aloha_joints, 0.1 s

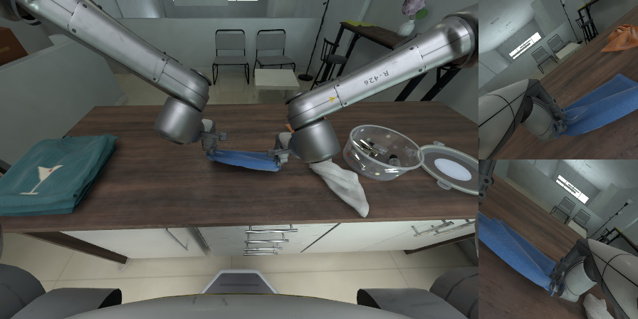R joints 112 57 -111 133 -129 64 -66, 503 -136 955, 8 3 -100, 100 1 8, 0, tips 16 36 133, 24 50 134, 5 51 135, -11 51 132. L joints 125 49 -119 127 -122 53 -65, 526 94 988, 8 -4 -100, -100 5 -8, 0, tips 16 -35 134, 24 -51 135, 8 -52 136, -11 -51 132. Torso joints 683. Base. Head 0 49. Camera 134 0 1379, 66 0 -75, 0 -100 0
[2.177, 0.857, -2.077, 2.213, -2.133, 0.928, -1.130, 0.00, 0.016, -0.035, 0.134, 0.024, -0.051, 0.135, 0.008, -0.052, 0.136, -0.011, -0.051, 0.132, 1.962, 0.996, -1.940, 2.328, -2.255, 1.109, -1.155, 0.00, 0.016, 0.036, 0.133, 0.024, 0.050, 0.134, 0.005, 0.051, 0.135, -0.011, 0.051, 0.132, 0.683, 0.000, 0.000, 0.000, 0.001, 0.849]

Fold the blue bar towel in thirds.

[2.201, 0.861, -2.089, 2.202, -2.107, 0.908, -1.153, 0.00, 0.021, -0.076, 0.114, 0.018, -0.029, 0.122, 0.005, -0.039, 0.128, -0.011, -0.052, 0.132, 1.985, 1.014, -1.944, 2.310, -2.225, 1.078, -1.198, 0.00, 0.021, 0.076, 0.113, 0.018, 0.029, 0.122, 0.005, 0.039, 0.127, -0.011, 0.051, 0.132, 0.683, 0.000, 0.000, 0.000, 0.002, 0.849]
